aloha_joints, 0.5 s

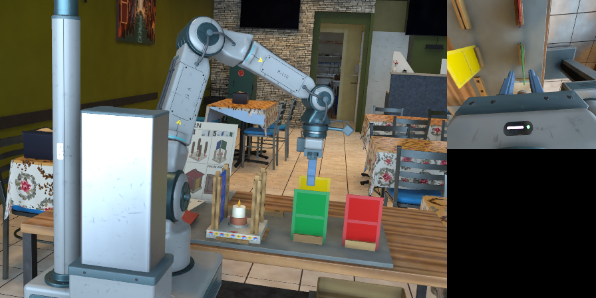R joints 2 23 -54 105 21 63 27, 391 -322 189, 0 0 -100, -100 0 0, 30. Torso joints 491. Base. Camera -994 -339 504, 97 18 -17, 20 -98 5
[0.028, 0.408, -0.941, 1.826, 0.373, 1.094, 0.464, 0.27, 0.491, 0.000, 0.000, 0.000]

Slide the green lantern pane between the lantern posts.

[0.046, 0.423, -0.941, 1.816, 0.386, 1.096, 0.471, 0.27, 0.491, 0.000, 0.000, 0.000]
